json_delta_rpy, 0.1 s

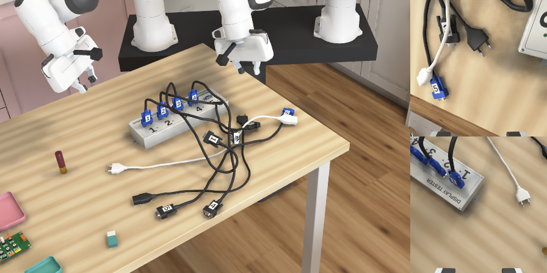R 725 -461 997, 15 45 -88, 94 -34 -1, 39. L 582 -9 926, 27 19 -94, -62 -71 -32, 47. Camera 2045 -56 1852, -78 -5 -63, -2 100 -6

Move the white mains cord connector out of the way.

{"left": {"position": {"x": 6.0, "y": 7.9, "z": -3.0}, "rotation": {"roll": -0.1, "pitch": 1.9, "yaw": -3.5}}}
